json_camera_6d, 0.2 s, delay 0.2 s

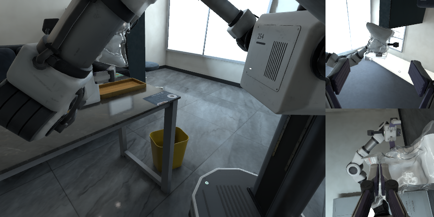R -175 -263 571, 2 53 -85, -3 85 53, 2. L -173 -93 418, -2 -42 91, -100 -2 -3, 91. Camera 1096, 4 -89 -45
{"right": {"position": [-0.175, -0.263, 0.571], "rotation": [-0.999, -0.021, -0.031, -0.035, 0.846, 0.532], "gripper": 0.002}, "left": {"position": [-0.173, -0.093, 0.418], "rotation": [-0.036, 0.907, 0.420, -0.999, -0.024, -0.034], "gripper": 0.091}}

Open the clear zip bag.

{"right": {"position": [-0.175, -0.263, 0.571], "rotation": [-0.999, -0.021, -0.034, -0.036, 0.846, 0.533], "gripper": 0.000}, "left": {"position": [-0.173, -0.107, 0.428], "rotation": [-0.035, 0.893, 0.449, -0.999, -0.023, -0.033], "gripper": 0.084}}
